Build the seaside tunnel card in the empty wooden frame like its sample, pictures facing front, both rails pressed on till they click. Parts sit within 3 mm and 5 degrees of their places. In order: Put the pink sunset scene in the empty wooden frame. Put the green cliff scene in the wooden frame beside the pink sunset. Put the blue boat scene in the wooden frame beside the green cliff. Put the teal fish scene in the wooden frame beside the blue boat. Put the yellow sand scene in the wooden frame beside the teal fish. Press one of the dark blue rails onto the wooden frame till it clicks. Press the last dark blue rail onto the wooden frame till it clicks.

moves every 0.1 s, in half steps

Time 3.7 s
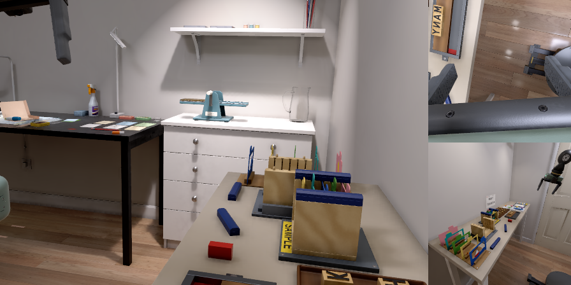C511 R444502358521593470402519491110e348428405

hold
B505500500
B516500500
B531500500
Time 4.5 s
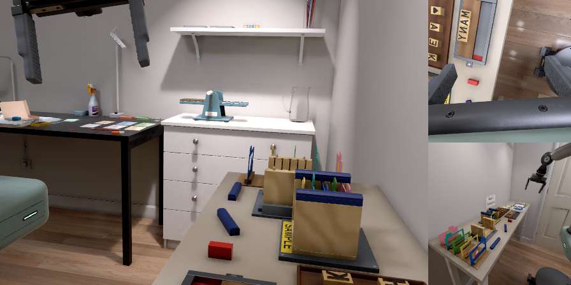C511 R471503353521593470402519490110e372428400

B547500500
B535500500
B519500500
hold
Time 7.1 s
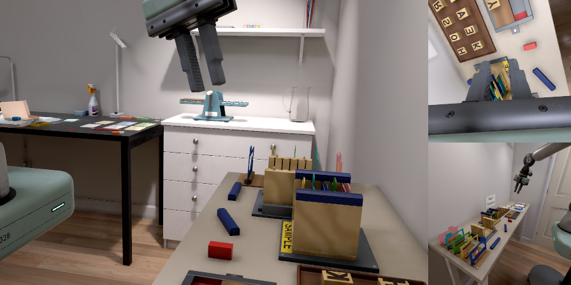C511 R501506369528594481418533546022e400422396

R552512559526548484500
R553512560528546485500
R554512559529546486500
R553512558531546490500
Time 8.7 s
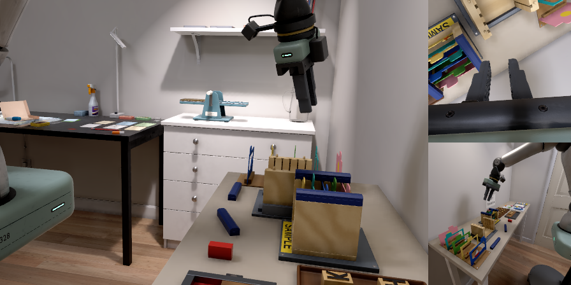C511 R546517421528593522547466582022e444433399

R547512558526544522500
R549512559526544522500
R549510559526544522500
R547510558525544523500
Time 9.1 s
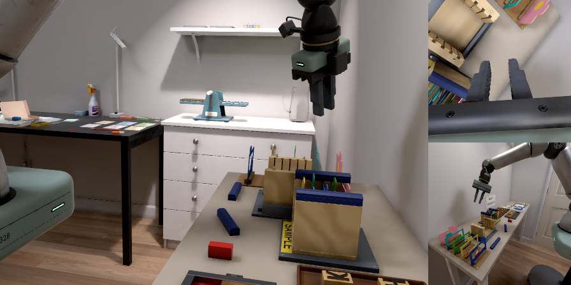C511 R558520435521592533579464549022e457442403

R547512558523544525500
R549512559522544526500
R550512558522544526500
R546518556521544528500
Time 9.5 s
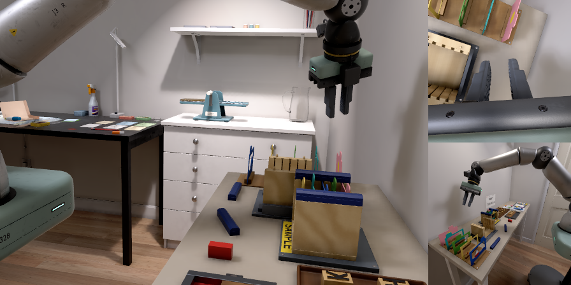C511 R569523448515589543596477514022e470455409

R540526557521544528500
R533536555519540526500
R524542547516534523500
R515536533512524517500
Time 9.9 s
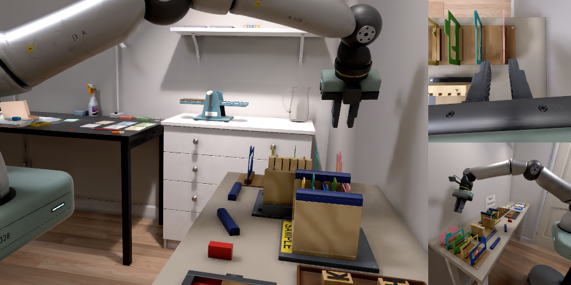C511 R575531459511586550599497484022e479470413

R506526520506514508500
R503512508502506504500
hold
R500500500500500500500
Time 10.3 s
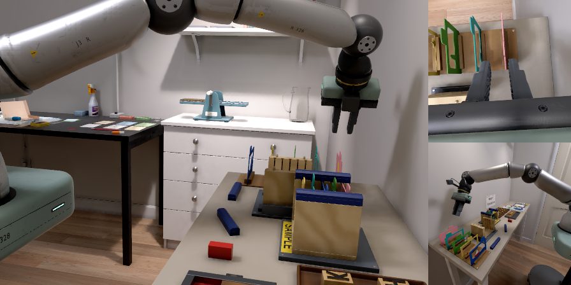C511 R576533461510585551598500480022e481474414

hold
hold
R504510504
R509524511
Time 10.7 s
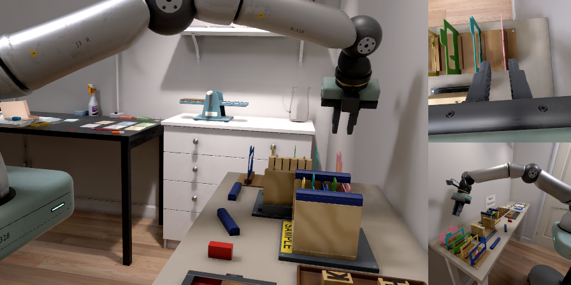C511 R576534462511585551598500480022e481474414

R513542521
R516554526503502500500
R514552526
R509542522
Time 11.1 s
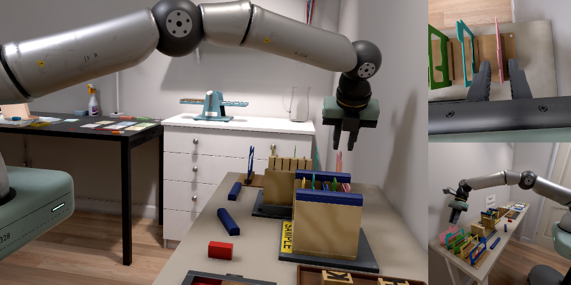C511 R579545467511585552598500479022e485483417

R505532521
R503524517
R502512507
R501504501
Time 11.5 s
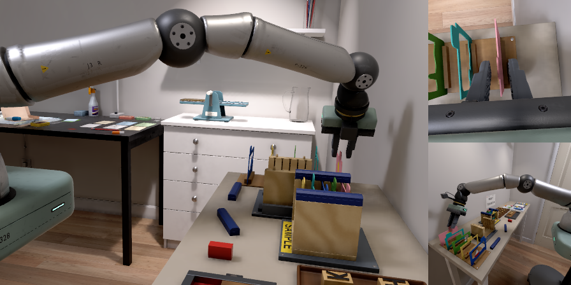C511 R580549470511585552598500479022e486488419

hold
hold
R500498500500500500478
hold
R500500500
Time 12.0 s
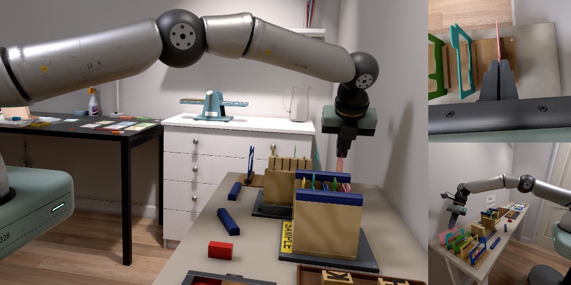C511 R580549470511585552598500479000e486488419

hold
R500498500
R500490500
R499476499
R499450499
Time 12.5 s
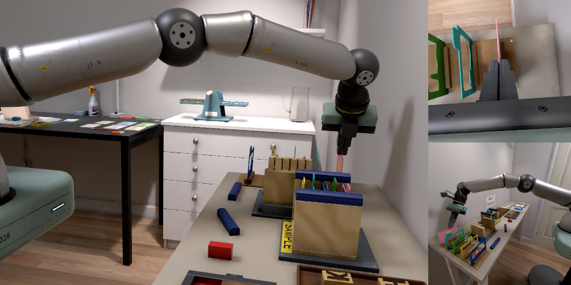C511 R580547470511585552598500479000e486487419

R499430499
R493414490
R484408479
R466418460
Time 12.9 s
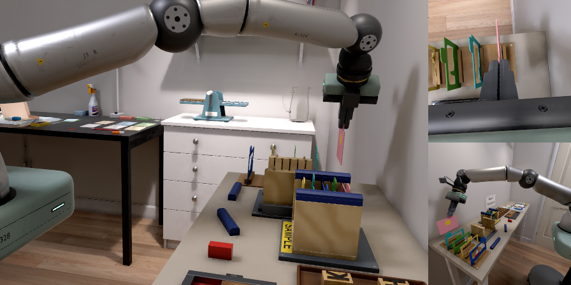C511 R578529467511585552598500479000e483479417

R451440444
R440464430
R436486422
R432498420
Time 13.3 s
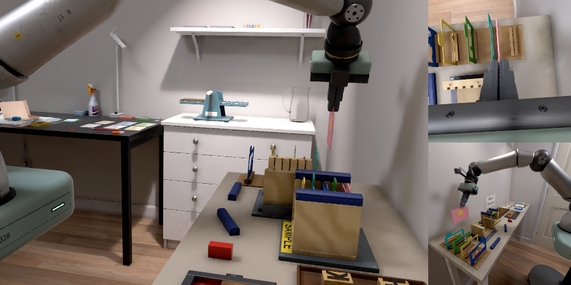C511 R566520453511585552598500479000e471456409

R434502422
R440508430
R451514441
R468518461
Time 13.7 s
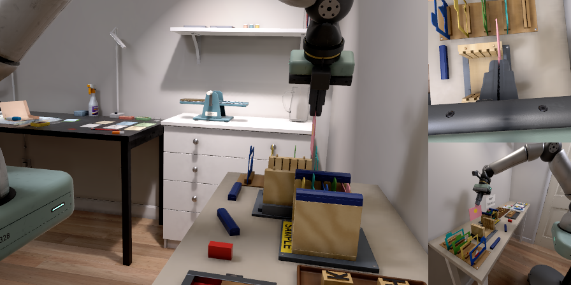C511 R553522437511584552598500479000e460445401

R485520481
R496512493
R499504499
hold
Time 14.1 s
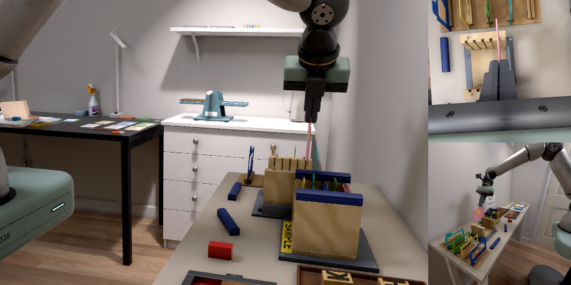C511 R551524435511585552598500479000e459444400

hold
R500510500499498499500
R500520500
R501528501
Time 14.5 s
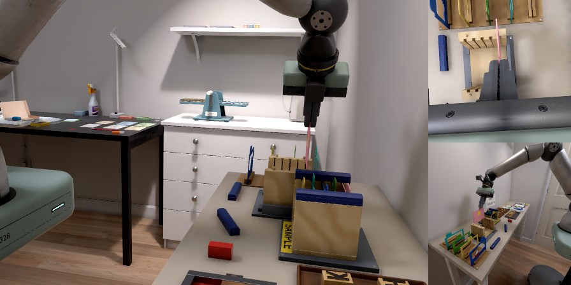C511 R551527435511585552598499480000e460444400

R503532500
R500548500
R500560500
R500564500
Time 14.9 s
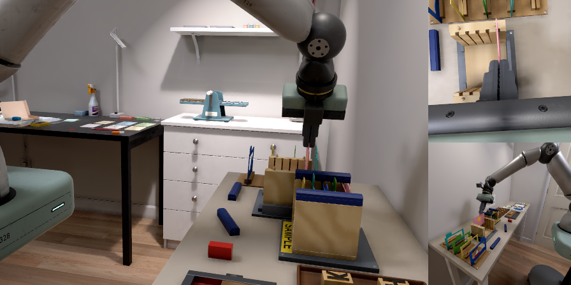C511 R551538435511585552598500480000e463447400

R500560500
R500544500
R500526500
R500512500
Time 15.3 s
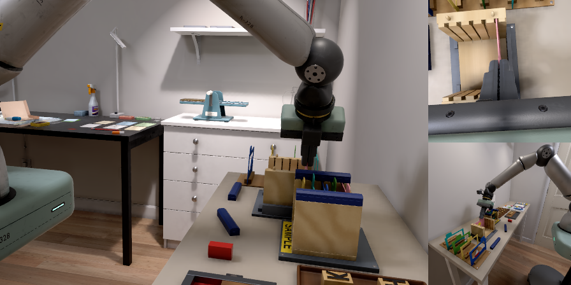C511 R551547435511585552598499480000e466451399

hold
hold
R500502500500500500510
hold
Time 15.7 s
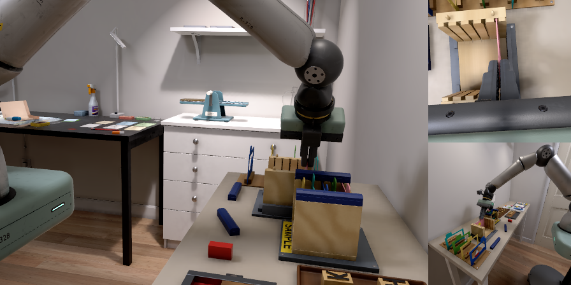C511 R551547435511585552598499480011e467451399

hold
hold
R500492500
R501482499
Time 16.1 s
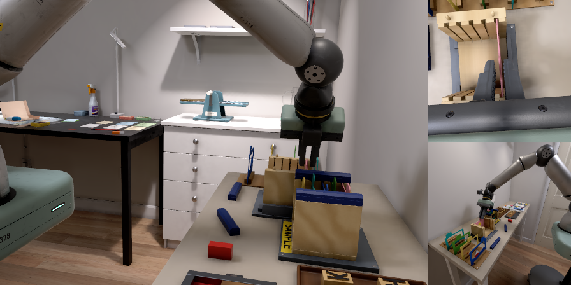C511 R551546435511585552598499480011e466451399

R500468503
R500454514
R501456534499500501512
R503476558496500502500
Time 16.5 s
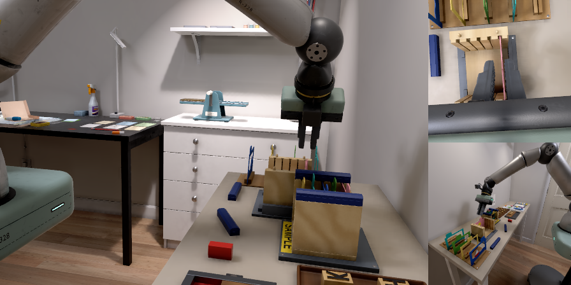C511 R551538439511585552598500480012e464448401

R506494579
R505502595497500500500
R506504602496500502500
R505506603496502502500
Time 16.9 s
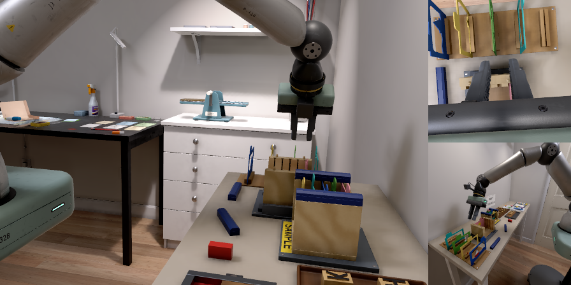C511 R552538461510587549598500480023e465451411

R505508595496502502500
R506512585497500500500
R505516562
R504516537499500499500
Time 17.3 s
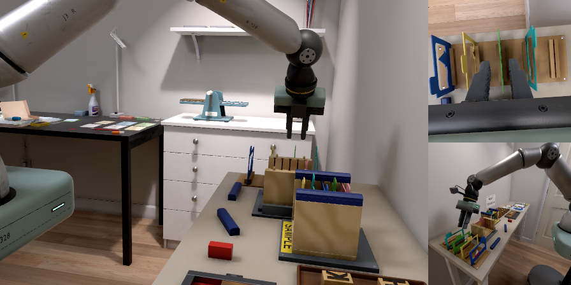C511 R553541477510588547598500480023e467457422

R503512517
hold
R499502501
hold
hold
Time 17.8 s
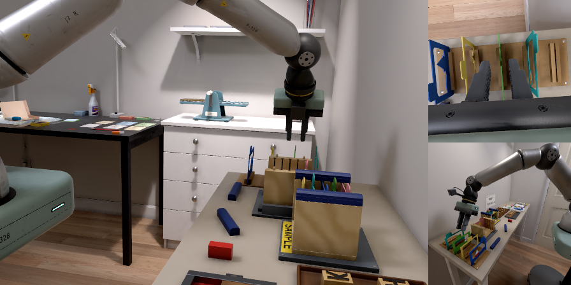C511 R554542479510588546598500480023e468458423

hold
R500506503
R502516507
R503526514
R503530517
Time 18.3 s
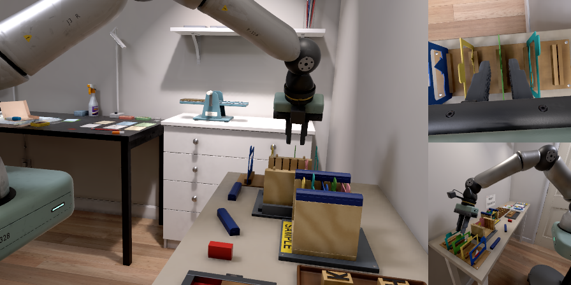C511 R554545480510588546598500480023e469460424

R503528514
R503520508
R503508506
R500502503
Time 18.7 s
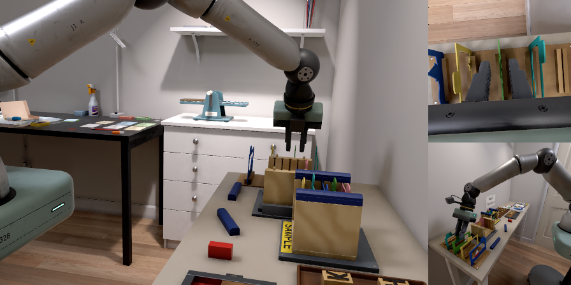C511 R555550483510588546598500480023e471463426

hold
hold
R500500500500500500478
hold
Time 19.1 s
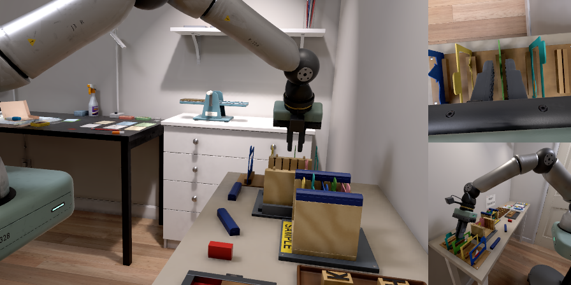C511 R554550483510588546598500480001e471462426

hold
hold
R500498500
R500490500
R501478499
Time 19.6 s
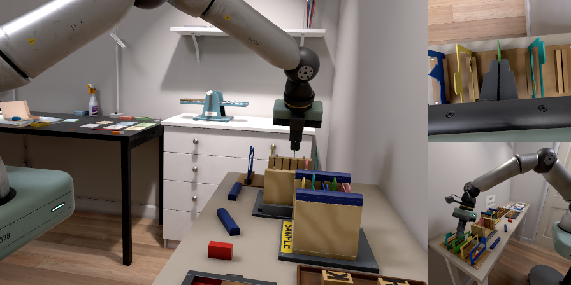C511 R554548483510588546598500480000e470462426

R500458500
R499438499
R498418493
R498412482
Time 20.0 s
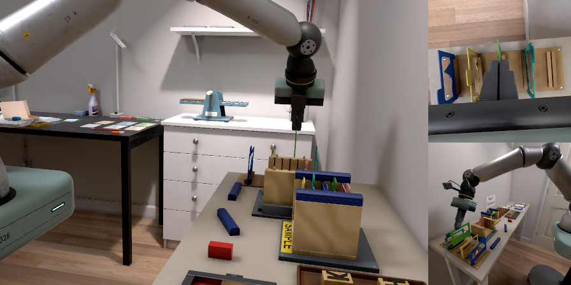C511 R554533482510588546598499480000e467458425

R494420459
R491436437
R489458418
R486478410
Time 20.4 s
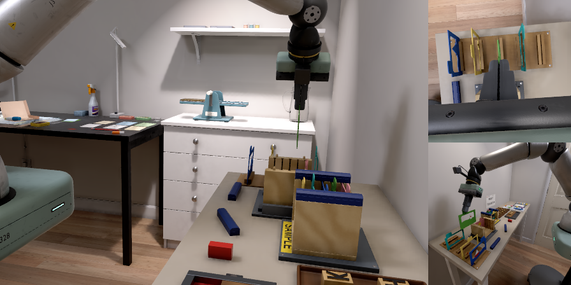C511 R552521467510588546598499480000e462449418

R484494406
R484500406
R487508417
R489514432
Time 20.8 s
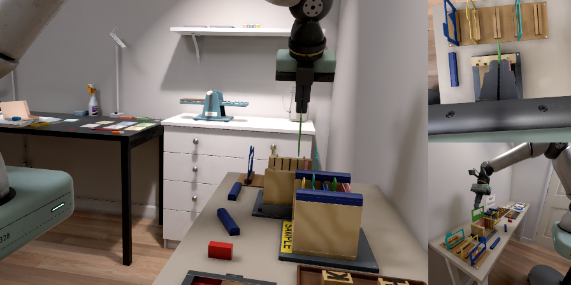C511 R549521449510588547598499480000e457443408

R493518458
R498518479
R500512494
hold
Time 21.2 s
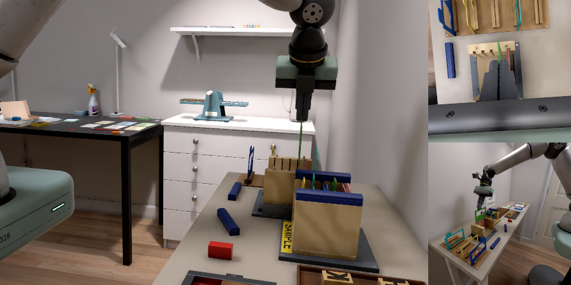C511 R548525443510588546598500480000e457443406

hold
R500500500
R500502500
R500510500
R501520499
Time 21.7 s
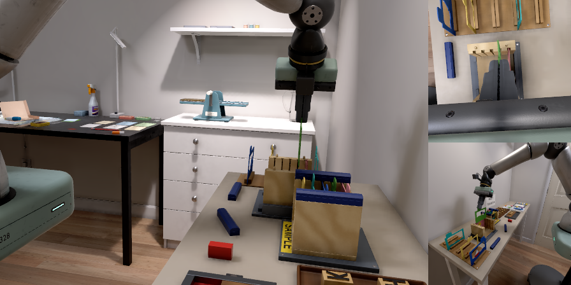C511 R548526443510588546598500480000e458443406

R501526499
R500532500
R500548500e514512508
R500562500
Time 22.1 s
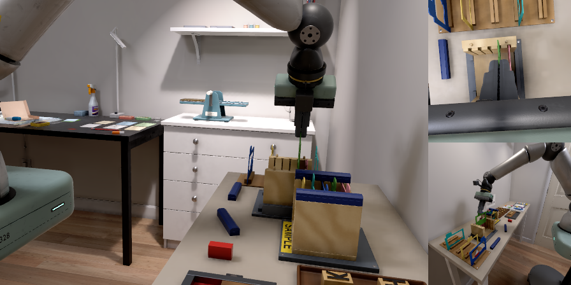C511 R548535443510588546598500480000e460445407

R500564500
R500558500
R500544500
R500526500
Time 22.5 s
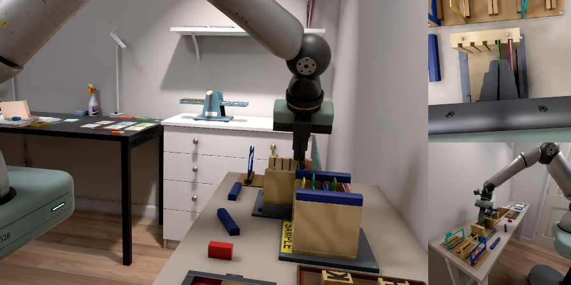C511 R548546443510588546598500480000e464449407

hold
R500502500
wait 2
R500500500500500500510
hold
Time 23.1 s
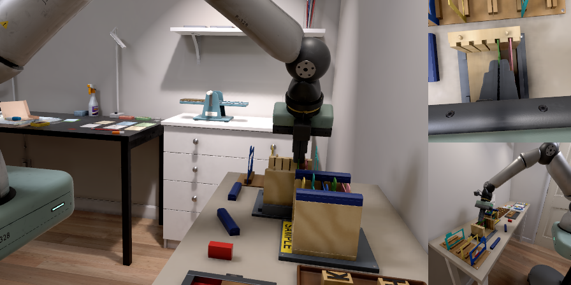C511 R548547443510588546598500480006e465449407

hold
hold
R500496500
R500486500
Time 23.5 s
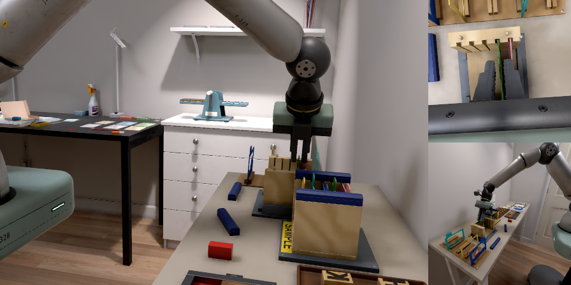C511 R548546443510588546598500480011e465449407

R499470501
R493456507
R484458520499500501512
R469472536
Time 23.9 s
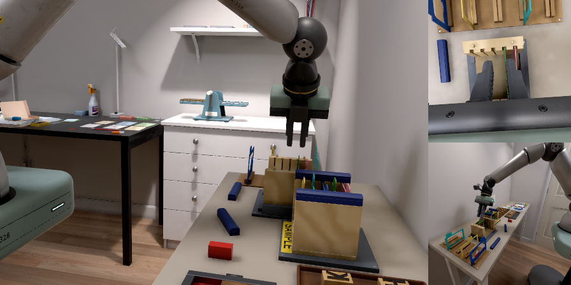C511 R546538446509588546598500480023e461446408

R455488554497500500500
R446498567496500502500
R442504574496500502500
R439506574496500502500
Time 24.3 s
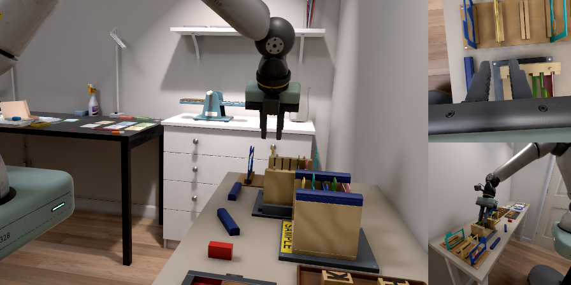C511 R534538461509590543598500480023e453441414

R443506567496500502500
R454512561497500500500
R469516545
R485518527
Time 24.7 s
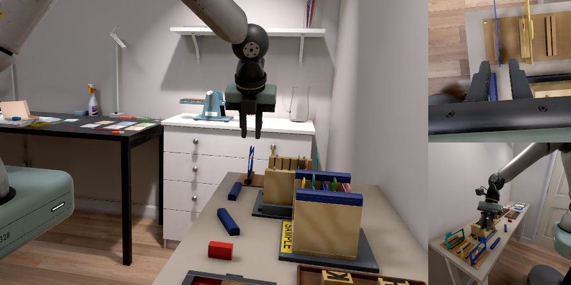C511 R525541473509590542598500480023e448439419

R496514513499500501500
hold
hold
hold
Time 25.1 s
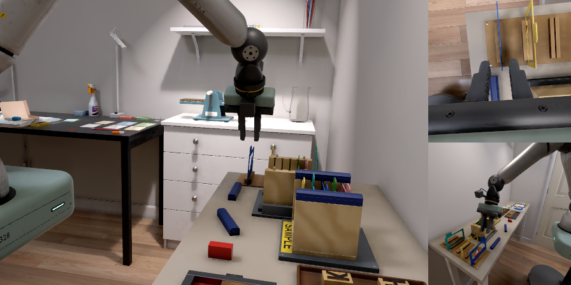C511 R525542474508591541598500480023e449440420

hold
R500506503
R502516507
R503528511
R503532514
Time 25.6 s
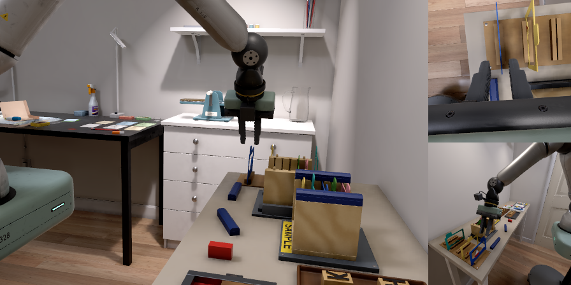C511 R525545475508591541598500480023e451441421

R502528513
R502520510
hold
hold
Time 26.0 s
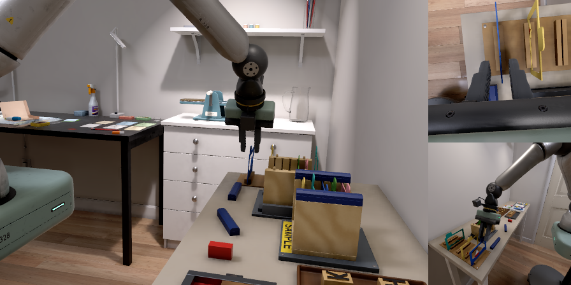C511 R525550477508591541598500480023e453444423

R500500500501500499478
hold
hold
hold
R500498500
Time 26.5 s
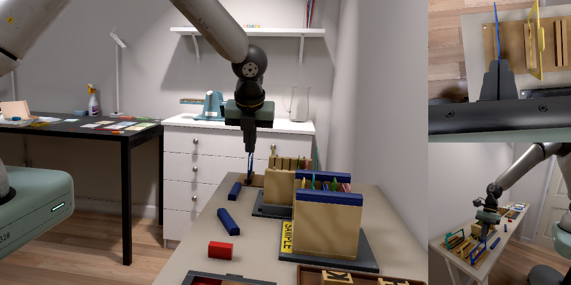C511 R525550477509590542598500480000e453443423

R500488500
R500474500
R500450500
R500428497
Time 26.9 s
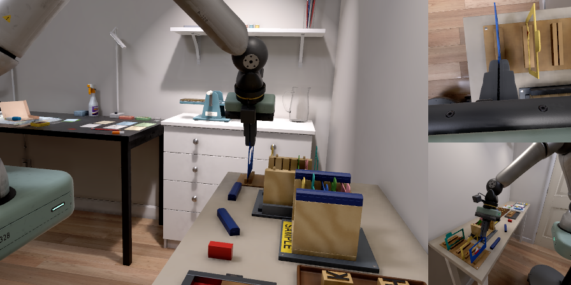C511 R525546477509590542598500480000e450441422

R504410487
R512408473
R520422450
R527444427
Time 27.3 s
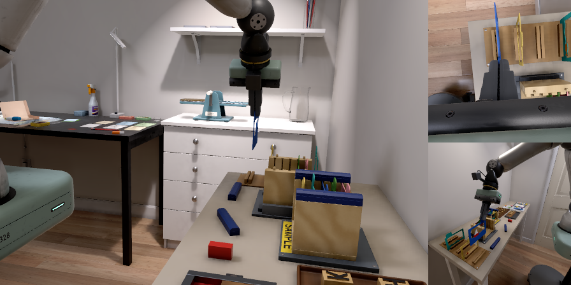C511 R528525471509590542598500479000e444436417

R535468410
R536488403
R538498401
R536502403
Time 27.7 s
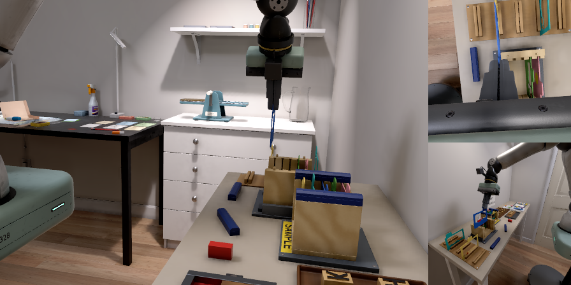C511 R535520453509590542598500479000e447436410

R532508413
R527512427
R517518453
R511520477
